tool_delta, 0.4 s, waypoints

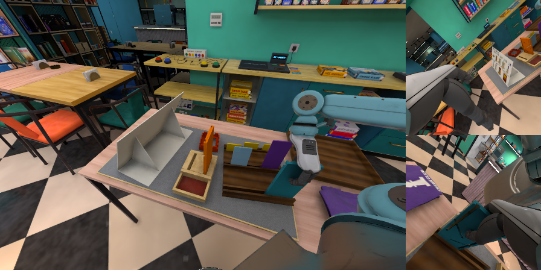R 290 385 232, 0 100 0, -14 0 -99, 7, tips 15 36 124, 21 58 125, 4 59 125. L -575 10 120, 7 99 9, -29 10 -95, 96, tips 15 12 123, 21 -106 124, 4 -106 125. Base. Head -28 42. Camera 1314, 0 67 74, 100 0 0

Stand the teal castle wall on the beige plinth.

R500500484500500500493t502515495i499490497m500496498 L500500500
